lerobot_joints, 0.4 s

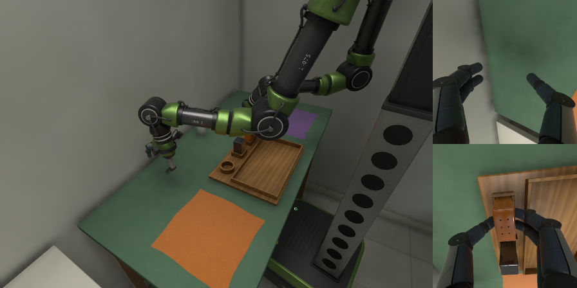R joints -49 -4 98 -27 -64 -134, 385 60 859, 0 1 -100, -99 -15 0, 25, tips 0 -22 145, 12 21 146, -12 21 146. L joints 34 12 87 -7 -108 -36, 510 478 901, 48 0 -88, -88 0 -48, 75, tips 0 47 146, 12 -46 147, -12 -46 147. Torso joints 731. Base. Camera -86 803 1467, 54 -58 -61, -76 -65 -5
{"right_j1.pos": -48.8, "right_j2.pos": -4.1, "right_j3.pos": 98.1, "right_j4.pos": -27.1, "right_j5.pos": -63.7, "right_j6.pos": -134.3, "right_grip.pos": 20, "right_thumb_x.pos": 0.0, "right_thumb_y.pos": -21.5, "right_thumb_z.pos": 144.8, "right_index_x.pos": 11.5, "right_index_y.pos": 21.0, "right_index_z.pos": 146.5, "right_middle_x.pos": -11.5, "right_middle_y.pos": 20.9, "right_middle_z.pos": 146.5, "left_j1.pos": 33.7, "left_j2.pos": 12.3, "left_j3.pos": 87.0, "left_j4.pos": -6.8, "left_j5.pos": -108.5, "left_j6.pos": -35.6, "left_grip.pos": 60, "left_thumb_x.pos": 0.0, "left_thumb_y.pos": 46.9, "left_thumb_z.pos": 145.7, "left_index_x.pos": 11.5, "left_index_y.pos": -45.7, "left_index_z.pos": 146.9, "left_middle_x.pos": -11.5, "left_middle_y.pos": -45.7, "left_middle_z.pos": 146.9, "t1.pos": 731.0, "forward.pos": 0.0, "left.pos": 0.0, "turn_left.pos": 0.0}

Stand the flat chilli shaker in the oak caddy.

{"right_j1.pos": -48.8, "right_j2.pos": -4.1, "right_j3.pos": 96.5, "right_j4.pos": -27.5, "right_j5.pos": -62.4, "right_j6.pos": -133.6, "right_grip.pos": 8, "right_thumb_x.pos": 0.0, "right_thumb_y.pos": -14.1, "right_thumb_z.pos": 142.2, "right_index_x.pos": 11.5, "right_index_y.pos": 13.2, "right_index_z.pos": 144.4, "right_middle_x.pos": -11.5, "right_middle_y.pos": 13.2, "right_middle_z.pos": 144.4, "left_j1.pos": 33.7, "left_j2.pos": 12.3, "left_j3.pos": 87.0, "left_j4.pos": -6.8, "left_j5.pos": -108.5, "left_j6.pos": -35.6, "left_grip.pos": 60, "left_thumb_x.pos": 0.0, "left_thumb_y.pos": 47.6, "left_thumb_z.pos": 146.0, "left_index_x.pos": 11.5, "left_index_y.pos": -45.5, "left_index_z.pos": 146.9, "left_middle_x.pos": -11.5, "left_middle_y.pos": -45.5, "left_middle_z.pos": 146.9, "t1.pos": 731.0, "forward.pos": 0.0, "left.pos": 0.0, "turn_left.pos": 0.0}
